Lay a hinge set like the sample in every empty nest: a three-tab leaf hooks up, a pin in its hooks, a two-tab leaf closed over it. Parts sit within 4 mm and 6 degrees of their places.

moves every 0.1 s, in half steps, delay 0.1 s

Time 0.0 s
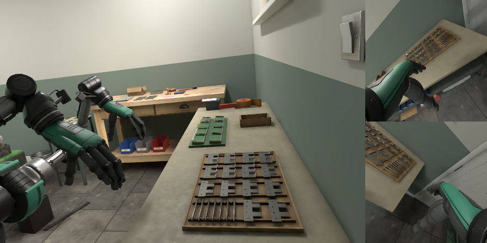C514 R444557374500600501598500482096t515488623i521606624m504606625r487607622l472604602e379544311 L438564473500600500402500518096t515512623i521394624m504394625r487393622l472396602e370578514

hold
Lm500502500
Li498500500m500519499r500511501l500502501
Li496500500m500544485r500542494l502524507
Li495500500m501555462r502564467l506554496
Lm502542456r503552448l507562468
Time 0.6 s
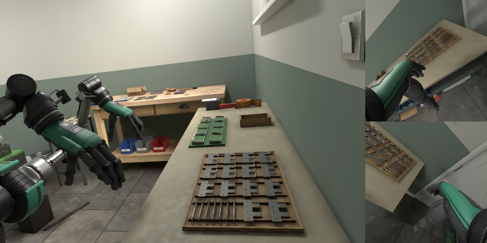C514 R444557374500600501598500482096t515488623i521606624m504606625r487607622l472604602e379544311 L438564473500600500402500518086t515512623i518395624m504427618r487422620l473410608e370578514

Li498500500m502518468r502523455l504538454
Lr501503476l502512463
Lm501501494l500500484
Lm500501496r500500497l501500495
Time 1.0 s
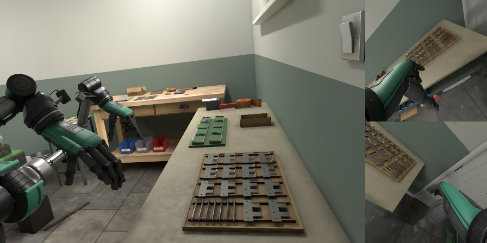C514 R444557374500600501598500482096t515488623i521606624m504606625r487607622l472604602e379544311 L438564473500600500402500518072t515512623i516395624m506456578r490460568l479461562e370578514

Lr500500498 B501502500
Lm500500498 B503507500
L500500502l500500499 B505515500
B508523500
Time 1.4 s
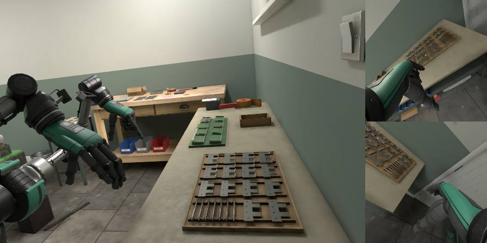C514 R445557376500600501598500482096t515488623i521606624m504606625r487607622l472604602e381544314 L439564475500600501402500518072t515512623i516395624m506457574r490460567l479461560e372578516

R501500506 B511530500
B513537500
B515543499
B517549499
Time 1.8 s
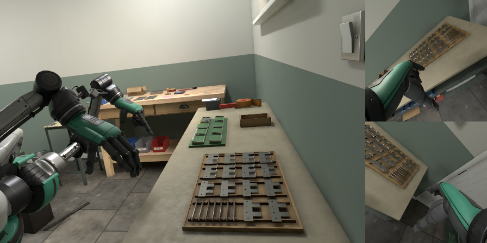C514 R452557388500600501598500482096t515488623i521606624m504606625r487607622l472604602e386544323 L446564487500600500402500518072t515512623i516395624m506456574r490460566l479461560e377578526

B519554499
B521558500
B522562500
B523565499
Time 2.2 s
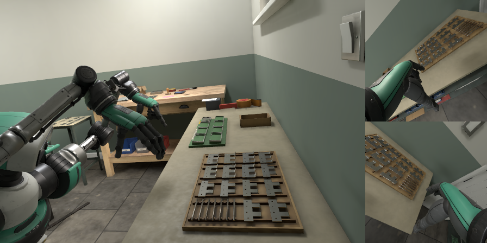C514 R464557410500600501598500482096t515488623i521606624m504606625r487607622l472604602e398544344 L458564508500600500402500518072t515512623i516395624m506456574r490460566l479461560e389578546

B524567499
B525568499
B525569500
B524569499
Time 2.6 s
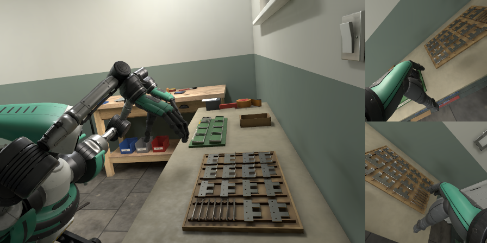C514 R482557439500600501598500482096t515488623i521606624m504606625r487607622l472604602e417544377 L476564538500600500402500518072t515512623i516395624m506456574r490460566l479461560e409578579

B524567500
B523565499
B522562500
B520558499
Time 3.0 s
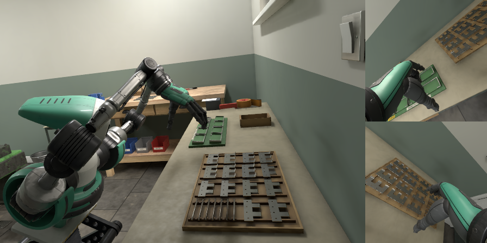C514 R495557462500600501598500482096t515488623i521606624m504606625r487607622l472604602e428544396 L489564560500600500402500518072t515512623i516395624m506456574r490460566l479461560e420578598

B519553500
B517548499
B515543500
B513536500
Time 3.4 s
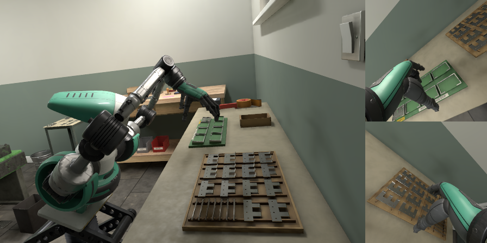C514 R507557482500600501598500482096t515488623i521606624m504606625r487607622l472604602e440544417 L501564580500600500402500519072t515512623i516395624m506456574r490460566l479461560e433578620

B511529500
B508522499
B505515500
B503508500
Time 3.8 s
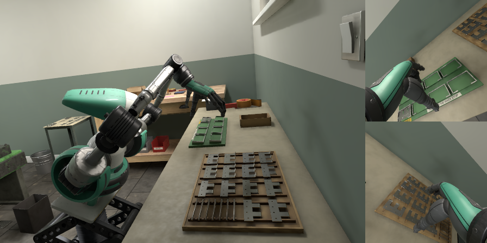C514 R513557492500600500598500481096t515488623i521606624m504606625r487607622l472604602e447544429 L508564591500600500402500519072t515512623i516394624m506456574r490460566l479461560e440578631

hold
hold
hold
hold
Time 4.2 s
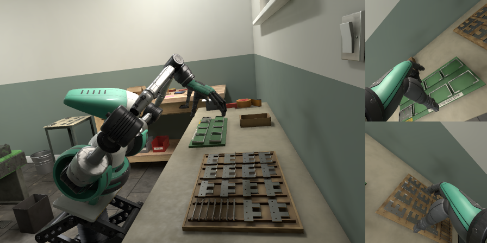C514 R514557493500600501598500482096t515488623i521606624m504606625r487607622l472604602e448544431 L508564592500600500402500519072t515512623i516394624m506456574r490460566l479461560e441578633

hold
R497496490 Lt500496501i500503501
R495492477 Lt500491501i500509501
R491488462 Lt500489501i500511501
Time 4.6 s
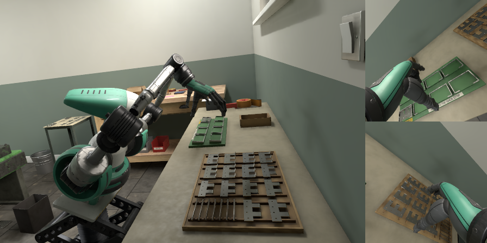C514 R513556492500600501598500482096t515488623i521606624m504606625r487607622l472604602e448544430 L508564592500600500402500519069t515510624i516396624m506456574r490460566l479461560e441578633

R488486452 Lt500488500i500512500
R486482440 Lt500489495i500512491
R483478425 Lt500488489i500513485
R481474411 Lt501488489i500509492
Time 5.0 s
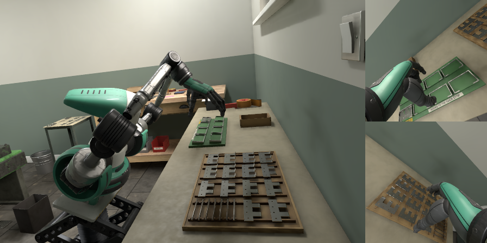C514 R511553481500600501598500482096t515488623i521606624m504606625r487607622l472604602e445545423 L508564592500600500402500519044t515494622i516415621m506456574r490460566l479461560e441578633

R478470402 Lt501485496i501511500m500500498r500500498l500499498
R477470398 Lt500499495i500501496m499500500r500500499l500499500
R477470398 Lt498500494i500500493m500500501
R479470398 Lt499504494i499496494m500500501r500500501
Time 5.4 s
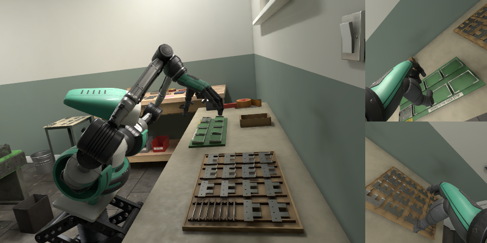C514 R507547460501600501598500482096t515488623i521606624m504606625r487607622l472604602e438548412 L508564592500600500402500519028t516483613i516424613m506457573r490460565l478461559e441578633

R479470398e462508465
R477470398e462506469
R477470398e467506474
R479472398e473506478
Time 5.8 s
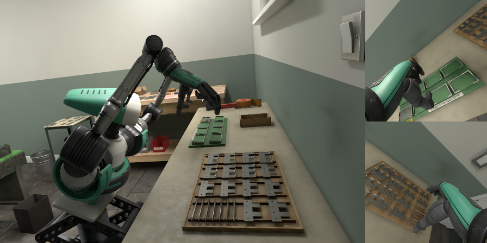C514 R503541438501600501598499482096t515488623i521606624m504606625r487607622l472604602e430550404 L508564592500600500402500519032t515486609i515421609m506456574r490460566l478460560e441578633

R479472400
R480472407
R481474415
R483480429500500502500
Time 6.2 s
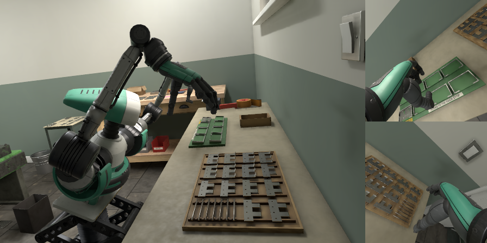C514 R498534415501600501598500482096t515488623i521606624m504606625r487607622l472604602e424551400 L508564592500600500402500519032t515486609i515421609m506456574r490460566l478460560e441578633

R487484442
R491486459
R493490473
R496494485
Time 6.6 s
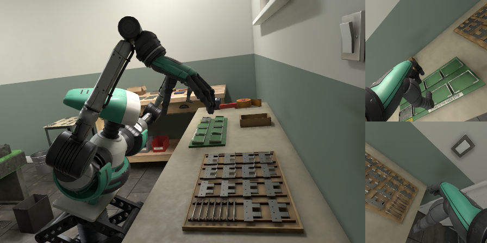C514 R496532406500600501598500482096t515488623i521606624m504606625r487607622l472604602e423550400 L508564592500600500402500519032t515486609i515421609m506456574r490460566l478460560e441578633

hold
hold
R500500502
hold
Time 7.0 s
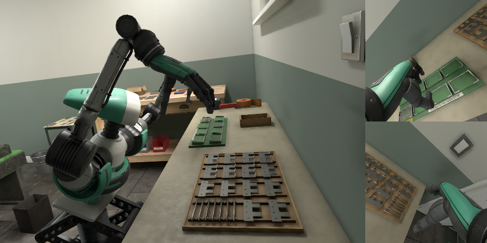C514 R496531405500600501598500482096t515488623i521606624m504606625r487607622l472604602e423550400 L508564592500600500402500519032t515486609i515421609m506456574r490460566l478460560e441578633

L503498494
L508496483
L517494466502498500500
L523492447
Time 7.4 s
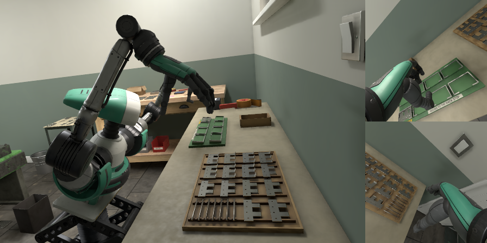C514 R496531405500600501598500482096t515488623i521606624m504606625r487607622l472604602e423550400 L510564588500600501402500518032t515486609i515421609m506456574r490460566l478460560e443576632

L530492425502496500500
L534494408502496498500
L537498388502496498500
L535504371502496498500
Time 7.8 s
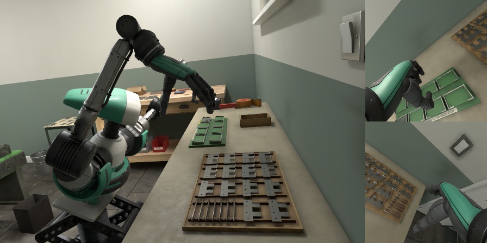C514 R496531405500600501598500482096t515488623i521606624m504606625r487607622l472604602e423550400 L518562569500600503401500515032t515486609i515421609m506456574r490460566l478460560e454568625

L531512357502498498500e561450431
L524520348501498496500e558452423
L513526340e557458415
L501536335499500496500e557466405
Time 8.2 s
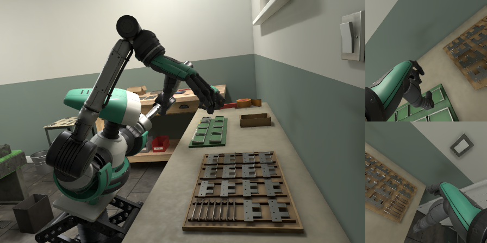C514 R496532405500600501598500482096t515488623i521606624m504606625r487607622l472604602e423550400 L523565542501600504401501514032t515486609i515421609m506456574r490460566l478460560e464560613

L491544335499502496500e551472400
L480552342497502496500e543480401
L471554351e535486402
L463556364494504497500e528494407
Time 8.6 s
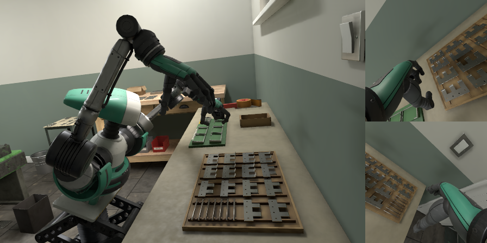C514 R496531405500600501598500482096t515488623i521606624m504606625r487607622l472604602e423550400 L521575507504600504401503515032t515486609i515421609m506456574r490460566l478460560e475554592

L459554380e521498416
L459548400494504499500e513500427
L462540420e510504441
L470532440496502499500e506504454
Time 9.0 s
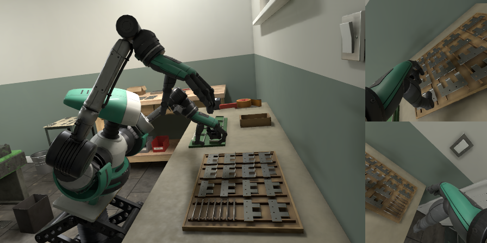C514 R496531405500600501598500482096t515488623i521606624m504606625r487607622l472604602e423550400 L513586483505600501402504517032t515486609i515421609m506456574r490460566l478460560e480553573

L477520461
L486512480498502500500
hold
hold
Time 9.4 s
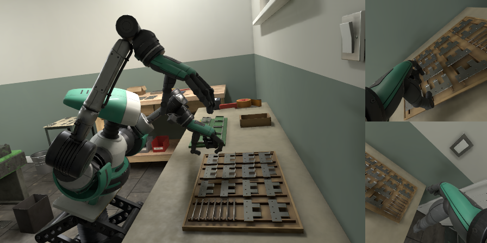C514 R496531405500600501598500482096t515488623i521606624m504606625r487607622l472604602e423550400 L510590475505600499402505518032t515486609i515421609m506456574r490460566l478460560e481553566

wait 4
L498498500
hold
hold
hold
L500508500
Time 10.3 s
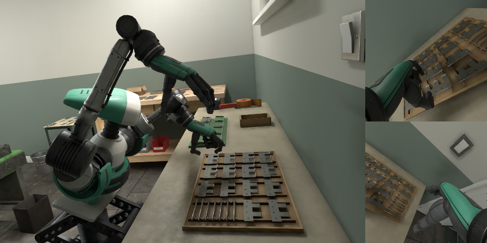C514 R496531405500600501598500482096t515488623i521606624m504606625r487607622l472604602e423550400 L510590475505600499402505518032t515486609i515421609m506456574r490460566l478460560e481553566

L502518500
L502530498
L502538498
L502540498
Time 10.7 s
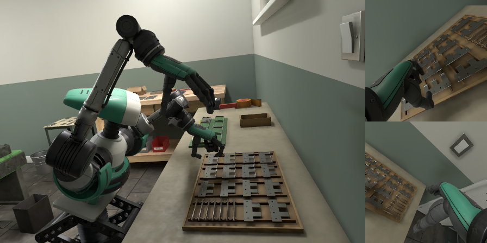C514 R496531405500600501598500482096t515488623i521606624m504606625r487607622l472604602e423550400 L510595475505600499402505518032t515486609i515421609m506456574r490460566l478460560e482555566

L502536498
L500528498e502504500
L500520498
L500508500
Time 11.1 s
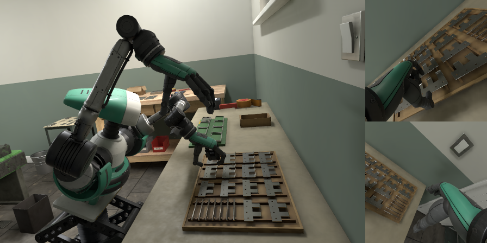C514 R496531405500600501598500482096t515488623i521606624m504606625r487607622l472604602e423550400 L511602474505600499402505518032t515486609i515421609m506456574r490460566l478460560e483557566

hold
hold
hold
L500512500
L502522500500500502500
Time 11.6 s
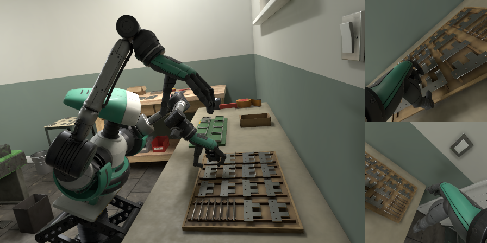C514 R496531405500600501598500482096t515488623i521606624m504606625r487607622l472604602e423550400 L511603474505600499402505518032t515486609i515421609m506456574r490460566l478460560e483558566

L500524500
L500518500
L500512500
L500508500
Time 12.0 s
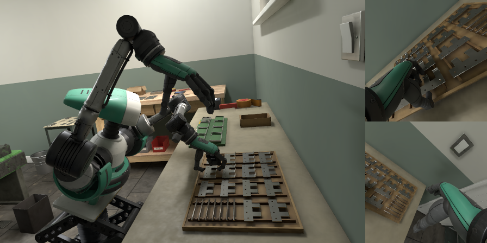C514 R496531405500600501598500482096t515488623i521606624m504606625r487607622l472604602e423550400 L511608474504600499402504518032t515486609i515421609m506456574r490460566l478460560e484560566

hold
hold
hold
Lt501495498i501505498
hold
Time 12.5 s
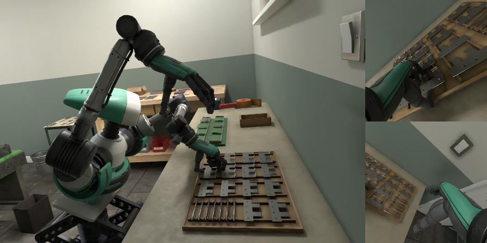C514 R496531405500600501598500482096t515488623i521606624m504606625r487607622l472604602e423550400 L511609474504600499402504518032t515486608i515421609m506456574r490460566l478460560e484560566

hold
Lt500500499
Lt500498499i500504499m500500499r500500499l501500499
Lt500497500i501506499m500500497r500500497l501500497
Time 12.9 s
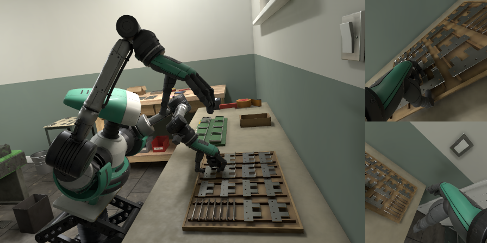C514 R496531405500600501598500482096t515488623i521606624m504606625r487607622l472604602e423550400 L511608474504600499402504518027t516482607i516424608m506456574r490460566l478460560e484560566

L500496502
L500490500m500500497r500500497
L500480502t500496499m500500497r500500497l500500498
L499466504m500500497l500500498
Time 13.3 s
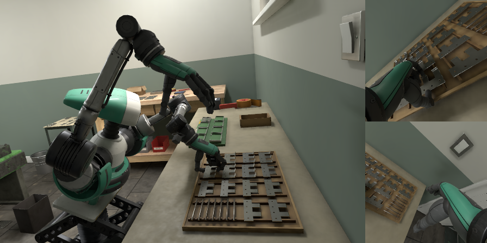C514 R496531405500600501598500482096t515488623i521606624m504606625r487607622l472604602e423550400 L511607474504600499402504518026t516482607i517427607m506456571r490460563l479460557e484560566

L504458519m500500497r500500497l500500498
L507458541m500500497l500499498e491484541
L511466568e490490565
L516478593m500500497r500499498l500499498e486500589
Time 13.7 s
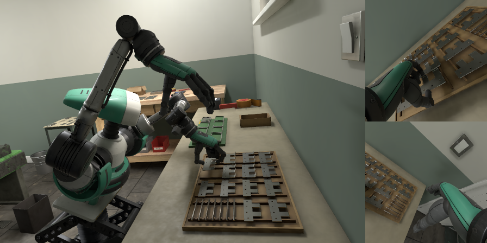C514 R496531405500600501598500482096t515488623i521606624m504606625r487607622l472604602e423550400 L512599480505600499402505518026t516482607i517426607m506456567r490460560l479460554e482557574

L518490607
L520496611
L520498609m500499499r500499499
L518498609502500502500e464526594
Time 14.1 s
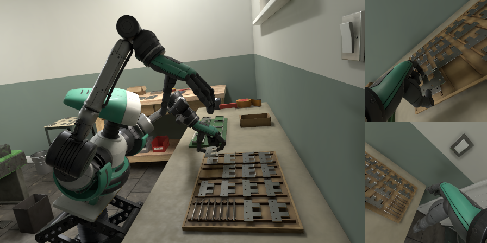C514 R496531405500600501598500482096t515488623i521606624m504606625r487607622l472604602e423550400 L516597503505600499402505518026t516482607i517426607m506456564r490459558l478459553e478562596

L518498609e456526589
L520498609e450530586
L520498609e447534580
L518498609e444536571
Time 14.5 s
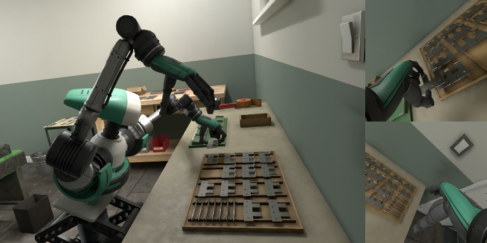C514 R496531405500600501598500482096t515488623i521606624m504606625r487607622l472604602e423550400 L520597527504600499402504518026t516482607i517426607m506455564r490459557l478459553e467568614

L518498609e444536561
L520498609e442540557
L522496610e441536549
L520498609e444534541
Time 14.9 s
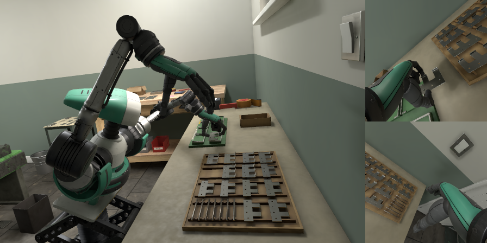C514 R496531405500600501598500482096t515488623i521606624m504606625r487607622l472604602e423550400 L524597550503600499402503518026t516482607i517426607m506455564r490459557l478459553e454576627

L520498609e447532533
L520496609502498500500
L520498609
L520498609
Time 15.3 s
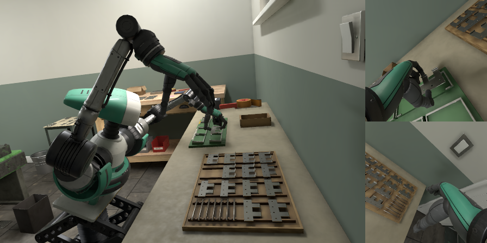C514 R496531405500600501598500482096t515488623i521606624m504606625r487607622l472604602e423550400 L528597574503600500402503517026t516482607i517426607m506455564r490459557l478459553e444583633

L520498609
L520498609
L520498609
L520496609
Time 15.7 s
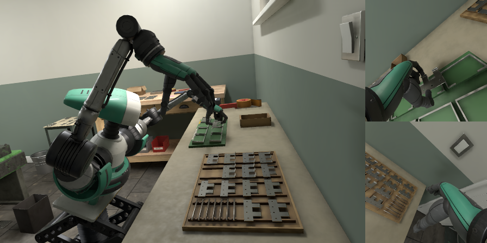C514 R496531405500600501598500482096t515488623i521606624m504606625r487607622l472604602e423550400 L531597597502600500402502518026t516482607i517426607m506455564r490459557l478459553e437586635

L519500603
L516504593
L512510576502498500500
L510514560
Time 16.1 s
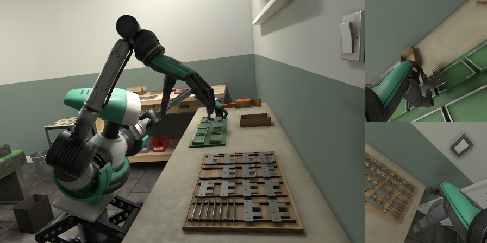C514 R496531405500600501598500482096t515488623i521606624m504606625r487607622l472604602e423550400 L535597616502600499402502518026t516482607i517426607m506455564r490459557l478459553e436587636

L508514543t501496498i500504499r499499500
L505510527500500500500
L502506514
hold
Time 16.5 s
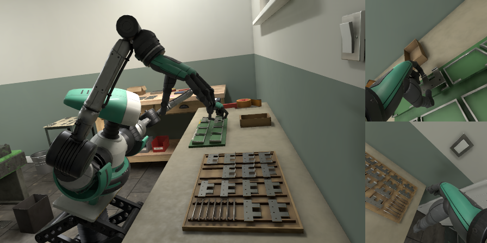C514 R496531405500600501598500482096t515488623i521606624m504606625r487607622l472604602e423550400 L536601626502600500401502517026t517482607i516426607m506455564r490458557l478459553e435587636

hold
hold
hold
L498508504496502501500
L499518508494506503500
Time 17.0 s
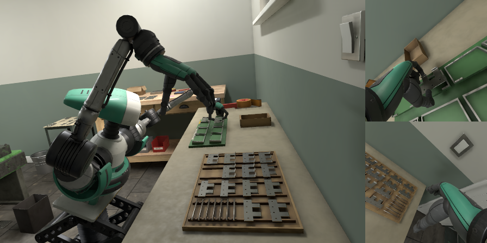C514 R496531405500600501598500482096t515488623i521606624m504606625r487607622l472604602e423550400 L536601627502600500402502517026t517482607i516426607m506455564r490458558l478459553e435587636

L499520508
L500516502498502500500
L498512500
L498510500
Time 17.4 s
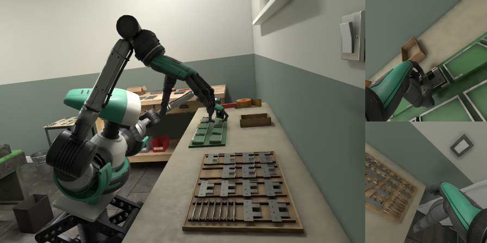C514 R496531405500600501598500482096t515488623i521606624m504606625r487607622l472604602e423550400 L536605628501600497402501520026t517482607i516426607m506455564r490458558l478459553e434588636

L498506500
L500502500
L500500500
hold
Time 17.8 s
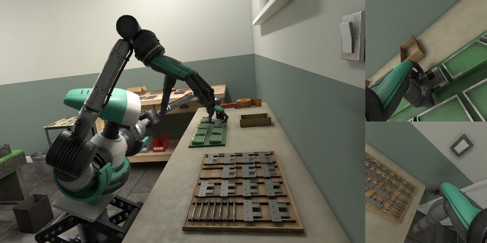C514 R496531405500600501598500482096t515488623i521606624m504606625r487607622l472604602e423550400 L536607628501600497402501520026t517482607i516426607m506455564r490458558l478459553e434588636

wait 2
Lt500498500i500502500
Lt501500500i500501500
Lt499501500i500499500
Lt499502500i500498500
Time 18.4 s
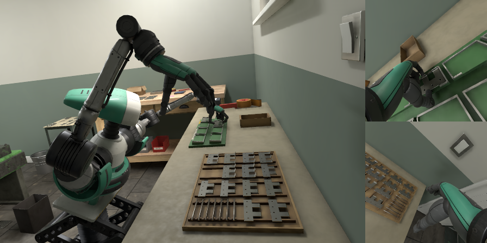C514 R496531405500600501598500482096t515488623i521606624m504606625r487607622l472604602e423550400 L536607628501600497402501520027t517482607i516425608m506455564r490458558l478459553e434588636

Lt499502501i500497500
Lt499504502i499496501m500500501r500500501l500500501
Li499497502m500501505r500502503l500501503
Lt499502501m500501507r501503504l500501504
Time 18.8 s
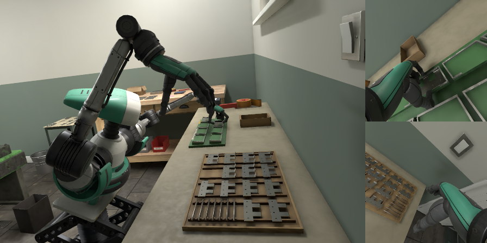C514 R496531405500600501598500482096t515488623i521606624m504606625r487607622l472604602e423550400 L536606628501600496402501520032t516485609i516422608m506455564r490458558l478459553e434588636

L500496500i500499501m500500506l500500503
L500490500m500500504r500500502l501500502
L500480498r500500502
L499468494m500500502r500500502l500500501
